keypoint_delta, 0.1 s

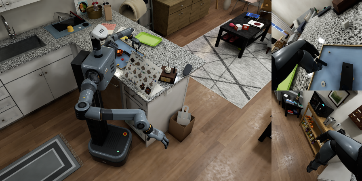R 109 1180 706, 0 100 0, 97 0 -24, 96, tips 16 -13 122, 29 106 123, 6 107 124, -18 107 121. L -28 1403 2069, 0 100 0, -100 0 7, 31, tips 17 -23 123, 26 -71 125, 6 -71 124, -13 -40 67. Base. Camera 1494, -2 71 70, 100 2 0

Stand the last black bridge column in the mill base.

R500500500500500500500500500t500501500i500501500r500500500 L500513500505500499496500500t500500500i500499499m500500500r500500500 B500500500
